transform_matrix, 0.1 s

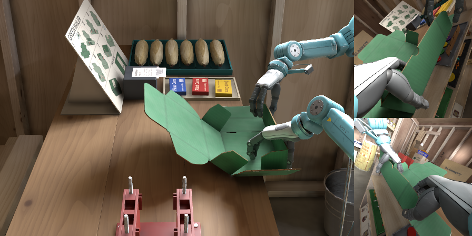R 390 -151 43, 10 42 -90, 73 59 36, 44, tips 15 17 124, 21 76 125, 4 77 125. L 405 57 11, 9 -4 -99, -89 45 -10, 83, tips 16 4 125, 21 -95 125, 4 -94 124. Base. Camera 668 1201 772, -1 -88 -48, -100 1 0
right matrix: -0.680 0.726 0.100 0.390 0.690 0.588 0.423 -0.151 0.248 0.357 -0.901 0.043; gripper: 0.044; thumb: 0.015 0.017 0.124; index: 0.021 0.076 0.125; middle: 0.004 0.077 0.125
left matrix: -0.451 -0.888 0.095 0.405 -0.893 0.449 -0.043 0.057 -0.004 -0.104 -0.995 0.011; gripper: 0.083; thumb: 0.016 0.004 0.125; index: 0.021 -0.095 0.125; middle: 0.004 -0.094 0.124
base: 0.000 0.000 0.000

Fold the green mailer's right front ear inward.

right matrix: -0.676 0.735 0.053 0.402 0.680 0.595 0.428 -0.148 0.283 0.325 -0.902 0.042
left matrix: -0.449 -0.892 0.059 0.404 -0.894 0.448 -0.028 0.059 -0.001 -0.065 -0.998 0.002; gripper: 0.082; thumb: 0.016 0.003 0.125; middle: 0.004 -0.091 0.125
